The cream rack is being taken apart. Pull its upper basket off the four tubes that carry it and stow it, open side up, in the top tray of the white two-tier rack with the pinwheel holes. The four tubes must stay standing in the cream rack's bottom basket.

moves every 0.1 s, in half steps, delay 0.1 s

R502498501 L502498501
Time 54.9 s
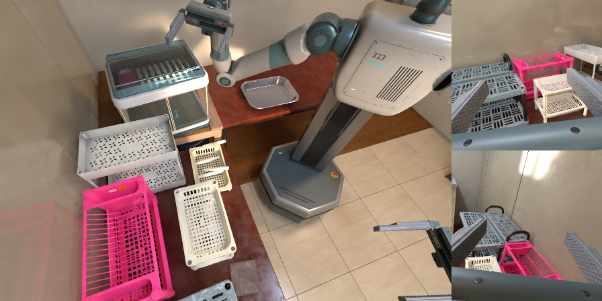C557 R481580383477507403403486522128e507657465 L595630264400509497496493600128e733654302

hold
R505496497498498500500
R510494491498496499500
R516490482494492499500
R522486472491490498500e499500494
R529482465489486496500e499502494
R535478457486484495500e498500492
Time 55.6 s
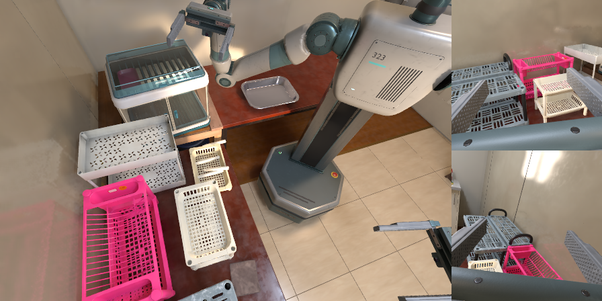C557 R482579380481505402403487519128e506658464 L595630264400509497496493600128e733654302

R542474451484480492500e497502488
R548470443481476490500e498504484
R555468438477474489500e500506482
R561464436474470486500e499508480
R567462435473468482500e498508476
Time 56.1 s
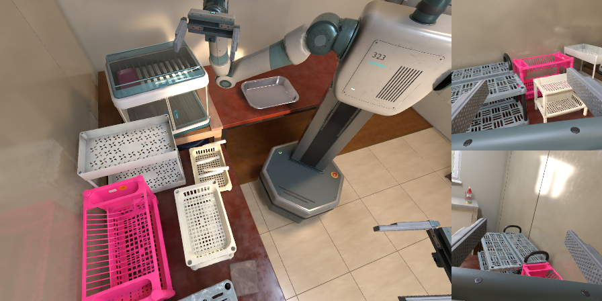C557 R490574370494495400400494506128e506658462 L595630264400509497496493600128e733654302

R569458435470466478500e498508474
R571456436469464474500e497508472
R572454438468464468500e499510471
R568454441467464465500e499510469
R565454444468462458500e500510467
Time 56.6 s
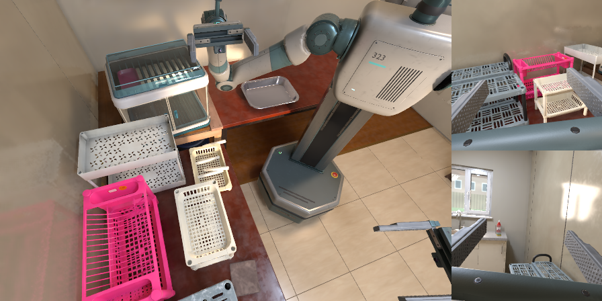C557 R503567357514475404402508484128e505659458 L595630264400509497496493600128e733654302

R559456447469462454500e500510467
R550460449470464450500e500510465
R540468450471466445500e502512465
R529474448474466440500e501512463
R516484447477468436500e503512462
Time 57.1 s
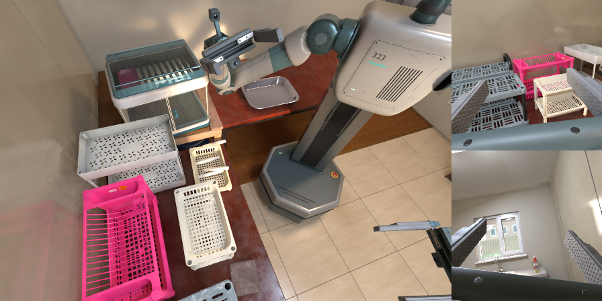C557 R514559346525450417415531456128e505660452 L595630264400509497496493600128e733654302

R505496443480472431500e503510462
R496510439483476428500e501510461
R489526435487478427500e501510463
R482540430491482426500e501508461
R476558423495488427500e501506459
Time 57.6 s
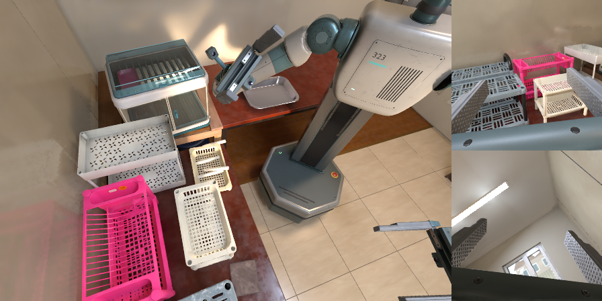C557 R515558334512430429447555436128e506662444 L595630264400509496496493600128e733654302

R477572419500492430500e500502455
R480586416505496433500e497500453
R486598415512500436500e496498448
R494608415517504441500e493494446
R503618417522506445500e493490444
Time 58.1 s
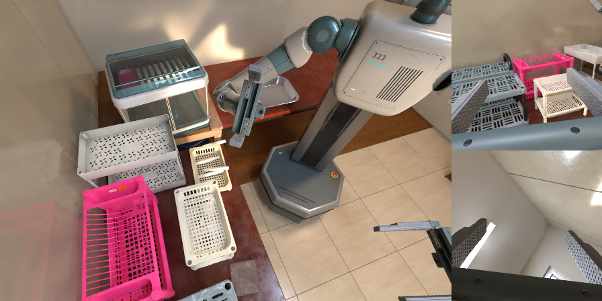C557 R511572318483431430481572433128e506664436 L595630264400509497496493600128e733654302

R510626422527508450500e493488442
R516634428531510456500e493488444
R522640437534512461500e495486444
R526644447537514467500e495486446
R529646458540514470500e496484448
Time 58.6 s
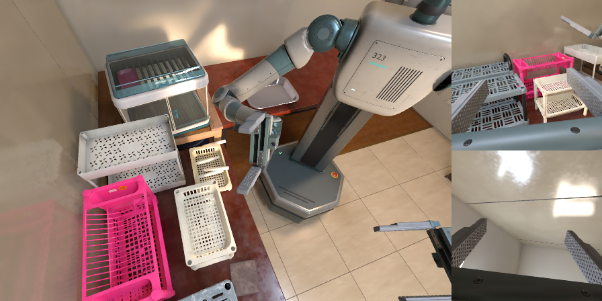C557 R512597303459453422505584447128e506663425 L595630264400509497496493600128e733654302

R530644470542514476500e497484451
R531638482542514480500e495484454
R529632493541514484500e496484456
R528624504540516486500e498486457
R525616511539514491500e499486461
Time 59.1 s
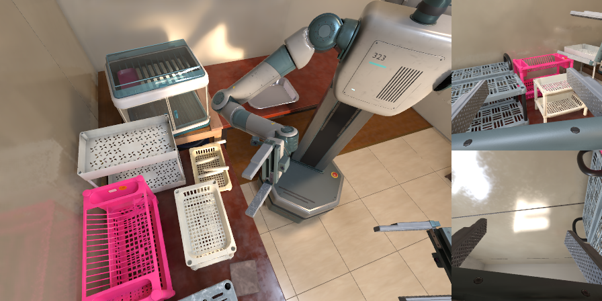C557 R518624297445482418515594470128e505660416 L595630264400509497496493600128e733654302

R523604517537514493500e500486465
R520594522534512496500e499486469
R516582525530512497500e499488471
R512570526527512500500e498490474
R510558524525510500500e499490478
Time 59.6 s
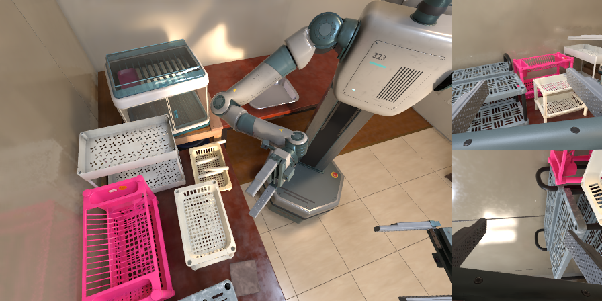C557 R522645299438504422517598491128e505658410 L595630264400509497496493600128e733654302

R507548521521508501500e500492482
R507536519516506500500e501492485
R506526515512504499500e501496487
R503516512508504500500e500496492
hold
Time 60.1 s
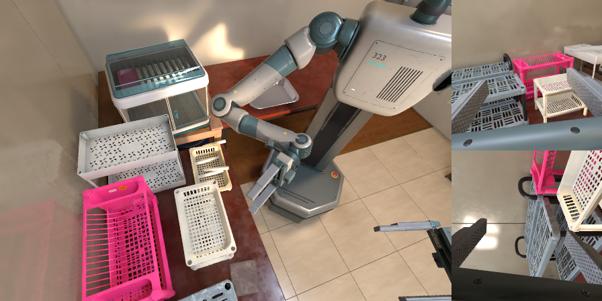C557 R524655303434514427517599503128e504656407 L595630264400509497496493600128e733654302

R501502504
hold
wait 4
R501496504
hold
hold
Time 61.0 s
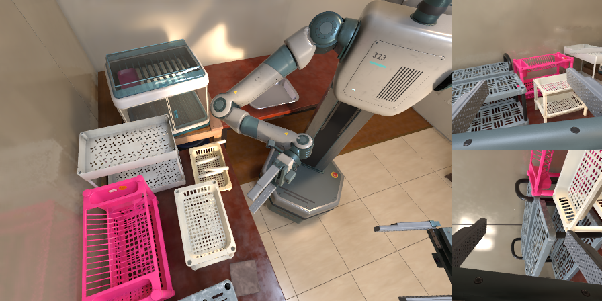C557 R524656304433515428516598505128e505656406 L595630264400509497496493600128e733654302

hold
hold
R499508502e498508500 L500506502e496512499
R500522502e498524500 L500522502e496526499
R500542502e500540500 L500542502e496544501
R500558502e501554504 L500558502e497556503
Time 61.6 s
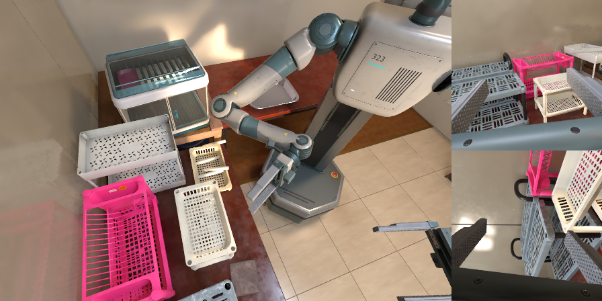C557 R524658304433515428516598505128e504657407 L595632264400509497496493600128e733655302

R500562502e501558504 L500562502e497562503
R500562502e500560502 L500562502e497562503
R500558502e500558500 L500558502e496560501
R500556502e500556500 L500554502e498558499
R500554502e500556500 L500552502e498556499
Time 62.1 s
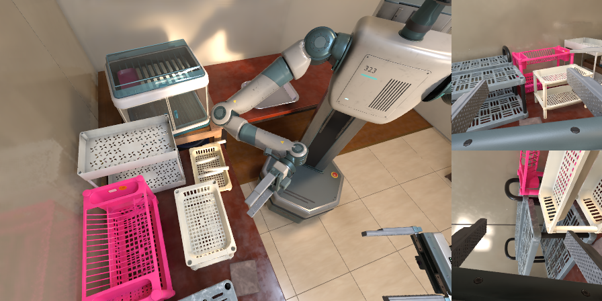C557 R524670304433515428516598505128e505668407 L595644264400509497496493600128e733666303

R500550502e500554498 L500548502e497554497
R500538502e497548495 L500538502e496548493
hold
hold
hold
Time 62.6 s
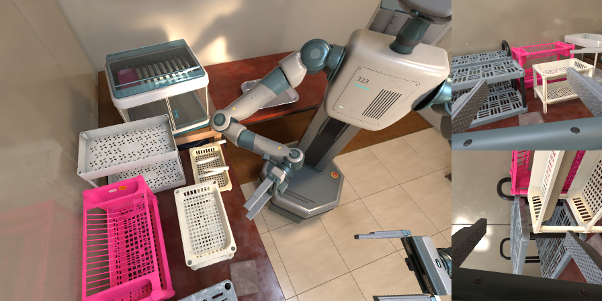C557 R524678304433515428516598505128e504678407 L595652264400509497496492600128e733676302

L501500504
hold
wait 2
R488502491 L466526514500498498460
R477506481 L432554524501498494460
R465508471 L402578535500498492460
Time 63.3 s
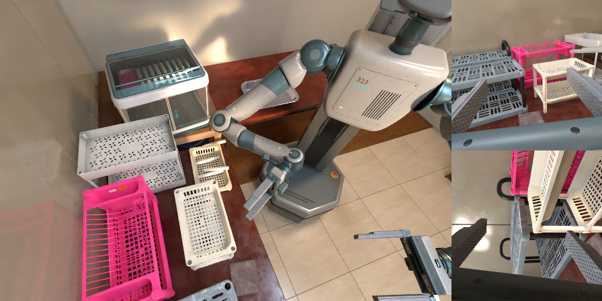C557 R524678304433515428516598505128e504678406 L595653264400509496496493600123e733677302

R459510466 L392586538500496490460
R459510466 L388588541500496490460
R459508466 L391588542499496488460
R461508466 L390590540499496488460
R461508466 L388590541499496488486
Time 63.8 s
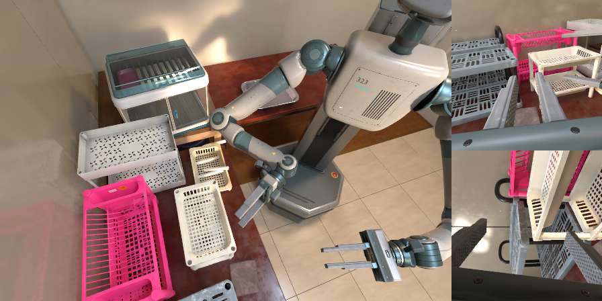C557 R516680297432515428516599505128e503676407 L574669271401515495493493600014e717685303

R461508466 L388592541500496490500
R463506466e492486492 L388590541500496490500
R466506467e493486489 L390590540500496490500
R470504468 L390590540499496488500
R471506472 L390590540499494488500
